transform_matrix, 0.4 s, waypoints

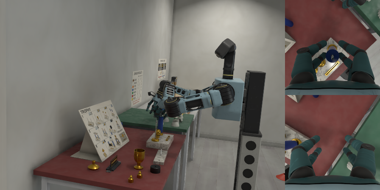R 560 -233 163, 37 20 -91, 54 -84 3, 60, tips 19 -38 131, 19 38 131, -19 38 131, -19 -39 131. L 469 -96 166, 28 -31 -91, -74 -68 1, 27, tips 19 22 131, 19 -21 131, -19 -22 131, -19 22 131. Base. Camera 120 1843 587, 24 -96 -14, -97 -25 6
right matrix: 0.760 0.535 0.369 0.560 0.497 -0.844 0.201 -0.233 0.419 0.031 -0.907 0.163; gripper: 0.060; thumb: 0.019 -0.038 0.131; index: 0.019 0.038 0.131; middle: -0.019 0.038 0.131; ring: -0.019 -0.039 0.131
left matrix: 0.620 -0.735 0.275 0.469 -0.666 -0.678 -0.310 -0.096 0.415 0.009 -0.910 0.166; gripper: 0.027; thumb: 0.019 0.022 0.131; index: 0.019 -0.021 0.131; middle: -0.019 -0.022 0.131; ring: -0.019 0.022 0.131
base: 0.000 0.000 0.000

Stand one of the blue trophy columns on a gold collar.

right matrix: 0.760 0.535 0.369 0.560 0.497 -0.844 0.200 -0.233 0.419 0.031 -0.908 0.163; ring: -0.019 -0.038 0.131
left matrix: 0.619 -0.735 0.276 0.470 -0.666 -0.678 -0.311 -0.097 0.415 0.009 -0.910 0.160; thumb: 0.019 0.021 0.131; index: 0.019 -0.022 0.131; middle: -0.019 -0.004 0.125; ring: -0.019 0.003 0.125
